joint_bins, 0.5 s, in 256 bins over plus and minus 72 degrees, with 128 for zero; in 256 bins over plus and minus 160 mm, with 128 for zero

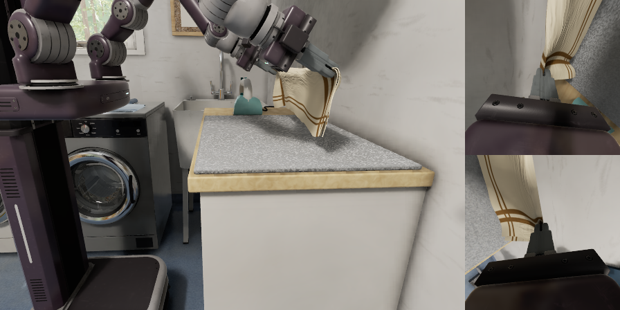R joints 26 38 6 91 -67 -30 139, 660 -368 1068, 87 9 -48, 48 1 88, 2. L joints -19 44 -13 111 44 -27 60, 651 60 1067, 87 4 -49, -49 -1 -87, 3. Torso joints 710. Camera 448 -874 1064, 6 95 -30, 100 -7 0

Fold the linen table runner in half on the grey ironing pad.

135 122 138 143 133 120 112 8 120 125 136 143 135 115 134 9 128
